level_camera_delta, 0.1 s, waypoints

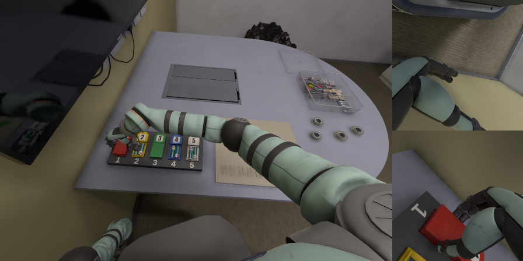R -264 532 295, -10 99 0, -99 -10 6, 40, tips 13 12 105, 17 64 105, 3 65 105. L -301 858 -136, -35 5 -94, -20 -98 2, 81, tips 13 10 103, 18 -89 104, 3 -90 105. Base. Head -17 46. Camera 1326, 4 81 58, 100 -5 0

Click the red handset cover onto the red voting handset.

R497507501500501491486t502536488i500478494m500489497 L501499500500500499500 B500500500 E501500
